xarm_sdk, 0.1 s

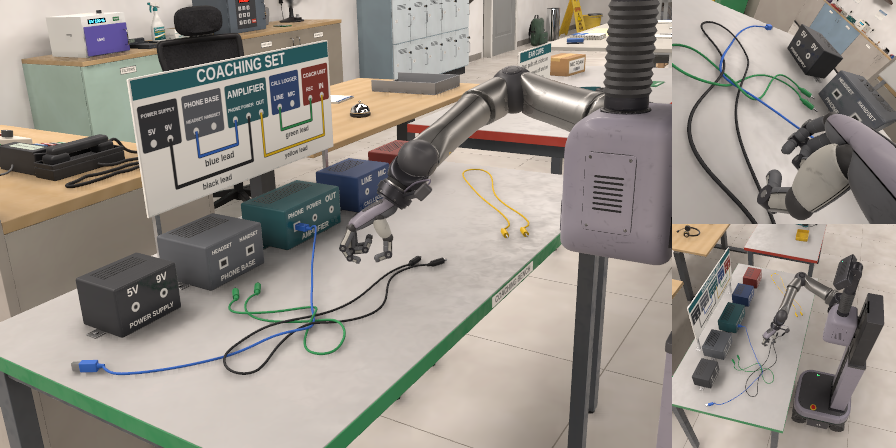R 434 116 46, -15 21 -97, 81 58 0, 12, tips 14 22 91, 15 57 92, 5 36 62, -8 34 56. Base. Camera -219 1107 546, 55 -76 -34, -82 -57 -6
arm.set_servo_cartesian([433.5, 116.0, 46.5, 179.8, -15.1, 125.8])
arm.set_gripper_position(129)
arm.move_thumb(14.1, 21.7, 90.6)
arm.move_index(14.5, 56.8, 91.7)
arm.move_middle(5.3, 36.4, 62.3)
arm.move_ring(-8.4, 33.9, 55.8)
base.move(0.0, 0.0, 0.0)

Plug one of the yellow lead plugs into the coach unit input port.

arm.set_servo_cartesian([433.4, 115.9, 45.8, 179.9, -15.2, 125.8])
arm.set_gripper_position(136)
arm.move_thumb(14.2, 22.0, 90.1)
arm.move_index(14.2, 57.2, 91.9)
arm.move_middle(5.2, 36.9, 61.7)
arm.move_ring(-8.0, 33.9, 55.6)
base.move(-0.5, -0.9, 0.0)
